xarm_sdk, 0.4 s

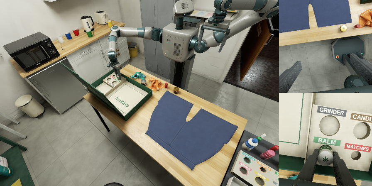R 565 -389 78, 0 0 -100, 0 -100 0, 37. L 270 350 482, 0 0 -100, 0 -100 0, 128. Base. Camera 1166 576 978, -45 -50 -74, -66 75 -11
right.set_servo_cartesian([565.4, -388.8, 77.6, 179.9, 0.0, -0.1])
right.set_gripper_position(245)
left.set_servo_cartesian([270.3, 349.5, 481.9, 180.0, 0.1, 0.1])
left.set_gripper_position(850)
base.move(0.0, 0.0, 0.0)

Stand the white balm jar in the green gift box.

right.set_servo_cartesian([564.3, -388.5, 67.8, 179.9, 0.0, -0.1])
right.set_gripper_position(219)
left.set_servo_cartesian([270.3, 349.4, 482.0, 179.9, 0.1, 0.1])
base.move(0.1, 0.2, 0.0)
